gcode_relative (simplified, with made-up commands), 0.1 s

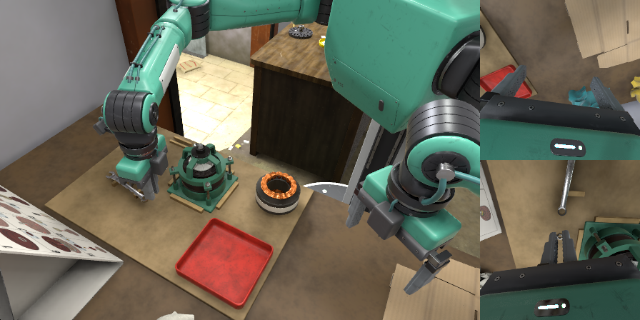R 694 0 893, -1 0 -100, -70 -71 1, 9. L 441 369 1014, 0 0 -100, 0 100 0, 110. Base. Camera 754 502 1446, -35 -63 -69, -89 46 2

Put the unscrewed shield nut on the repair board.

T1 G91 G1 X3.0 Y1.8 Z-9.7 A0.0 B-0.1 C-11.1 S7.9
